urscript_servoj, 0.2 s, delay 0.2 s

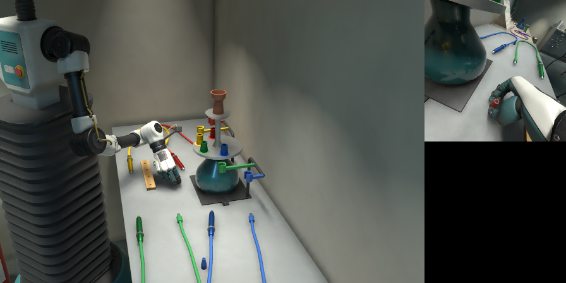R joints -21 20 97 -17 -95 147, 203 -473 17, 22 -22 -95, -71 -71 0, 11, tips 14 32 124, 24 57 125, 6 60 124, -10 43 56, -22 42 51. Torso joints 432. Base. Camera -1004 -1332 922, 78 45 -44, 50 -86 1
servoj([-0.3668, 0.3575, 1.6991, -0.2948, -1.6527, 2.5658])
rq_move(225)
set_thumb([0.014, 0.032, 0.124])
set_index([0.024, 0.057, 0.125])
set_middle([0.006, 0.060, 0.124])
set_ring([-0.010, 0.043, 0.056])
set_little([-0.022, 0.042, 0.051])
set_torso([0.432])
set_base([0.000, 0.000, 0.0000])

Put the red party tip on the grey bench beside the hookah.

servoj([-0.3459, 0.3701, 1.8288, -0.2915, -1.7892, 2.5171])
rq_move(163)
set_thumb([0.015, 0.023, 0.124])
set_index([0.024, 0.071, 0.125])
set_middle([0.006, 0.071, 0.125])
set_ring([-0.010, 0.040, 0.062])
set_little([-0.021, 0.040, 0.056])
